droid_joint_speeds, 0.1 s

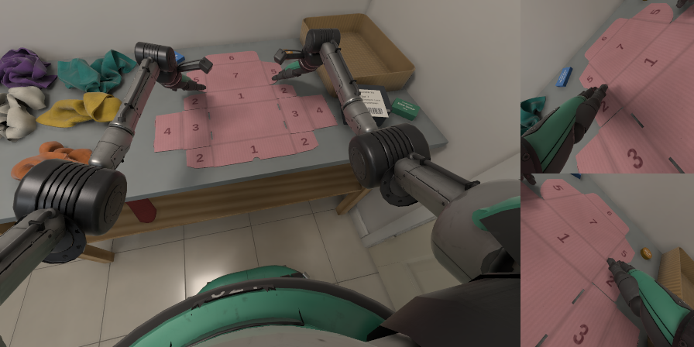R joints 55 10 -9 51 17 -72 -8, 671 -248 804, -18 -2 -98, 97 14 -18, 29, tips 55 104 74, 27 143 97, 4 153 102, -17 144 98, -39 120 89. L joints 58 -1 -23 47 12 -70 10, 668 87 802, -18 3 -98, -97 14 19, 29, tips 56 -104 74, 27 -143 97, 4 -153 102, -17 -145 97, -39 -121 88. Torso joints 250. Base. Camera 121 -15 1286, 49 -12 -86, -20 -98 2

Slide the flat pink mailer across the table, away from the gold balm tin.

[-0.01, -0.03, -0.01, -0.19, 0.00, 0.20, -0.04, 0.70, 0.000, 0.000, 0.000, 0.000, 0.000, 0.000, 0.000, 0.000, 0.000, 0.000, 0.000, 0.000, 0.000, 0.000, 0.000, -0.03, -0.02, -0.01, -0.15, -0.01, 0.17, -0.01, 0.70, 0.000, 0.000, 0.000, 0.000, 0.000, 0.000, 0.000, 0.000, 0.000, 0.000, 0.000, 0.000, 0.000, 0.000, 0.000, 0.000, 0.000, 0.000, 0.00]
